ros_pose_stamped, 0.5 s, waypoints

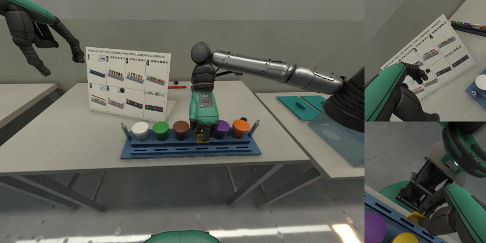R 407 -89 115, 0 0 -100, -100 -1 0, 0, tips 15 39 124, 25 53 126, 6 54 125, -10 42 56, -22 41 51. L 478 270 309, 0 1 -100, -96 27 0, 70, tips 14 -4 124, 23 -89 125, 6 -89 125, -10 -40 66, -21 -39 60. Base. Head -2 34. Camera 160 -4 412, 72 -3 -70, -4 -100 1
right_pose: {position: {x: 0.4067, y: -0.0891, z: 0.1146}, orientation: {x: -0.709, y: 0.705, z: -0.001, w: 0.000}}
right_gripper: {position: 0.0000}
right_thumb: {thumb_x: 0.0147, thumb_y: 0.0387, thumb_z: 0.1244}
right_index: {index_x: 0.0246, index_y: 0.0529, index_z: 0.1258}
right_middle: {middle_x: 0.0057, middle_y: 0.0541, middle_z: 0.1255}
right_ring: {ring_x: -0.0101, ring_y: 0.0423, ring_z: 0.0561}
right_little: {little_x: -0.0218, little_y: 0.0414, little_z: 0.0510}
left_pose: {position: {x: 0.4784, y: 0.2700, z: 0.3090}, orientation: {x: -0.606, y: 0.796, z: 0.002, w: 0.002}}
left_gripper: {position: 0.0703}
left_thumb: {thumb_x: 0.0145, thumb_y: -0.0037, thumb_z: 0.1240}
left_index: {index_x: 0.0235, index_y: -0.0889, index_z: 0.1253}
left_middle: {middle_x: 0.0061, middle_y: -0.0891, middle_z: 0.1251}
left_ring: {ring_x: -0.0098, ring_y: -0.0405, ring_z: 0.0659}
left_little: {little_x: -0.0212, little_y: -0.0388, little_z: 0.0597}
base: {forward: 0.0000, left: 0.0000, turn_left: 0.000}
head: {pan: -0.040, tilt: 0.602}

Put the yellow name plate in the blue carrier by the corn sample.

right_pose: {position: {x: 0.4072, y: -0.0898, z: 0.0784}, orientation: {x: -0.690, y: 0.723, z: 0.019, w: -0.018}}
right_thumb: {thumb_x: 0.0170, thumb_y: 0.0565, thumb_z: 0.1179}
right_index: {index_x: 0.0219, index_y: 0.0440, index_z: 0.1221}
right_middle: {middle_x: 0.0053, middle_y: 0.0455, middle_z: 0.1213}
right_ring: {ring_x: -0.0103, ring_y: 0.0426, ring_z: 0.0558}
right_little: {little_x: -0.0214, little_y: 0.0414, little_z: 0.0509}
left_pose: {position: {x: 0.4785, y: 0.2702, z: 0.3088}, orientation: {x: -0.606, y: 0.796, z: 0.002, w: 0.002}}
left_gripper: {position: 0.0704}
left_thumb: {thumb_x: 0.0145, thumb_y: -0.0032, thumb_z: 0.1240}
left_index: {index_x: 0.0234, index_y: -0.0890, index_z: 0.1253}
left_middle: {middle_x: 0.0061, middle_y: -0.0887, middle_z: 0.1252}
left_ring: {ring_x: -0.0099, ring_y: -0.0404, ring_z: 0.0651}
left_little: {little_x: -0.0209, little_y: -0.0388, little_z: 0.0597}
head: {pan: -0.038, tilt: 0.600}
